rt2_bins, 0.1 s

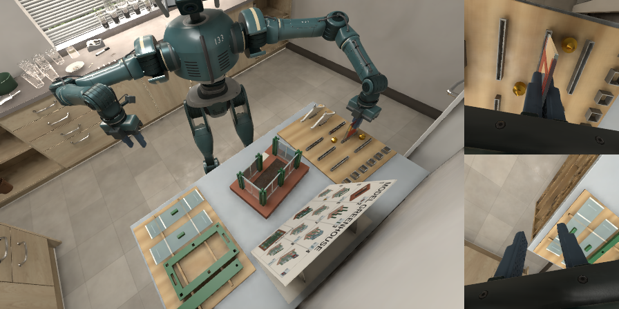R 369 -328 1093, 1 1 -100, 34 94 1, 40. L 421 542 895, 0 0 -100, 94 35 0, 2. Base. Camera 930 -43 1641, -59 4 -81, 25 96 -13

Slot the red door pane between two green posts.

0 128 128 128 128 128 128 161 128 119 141 128 128 128 254 128 128 128
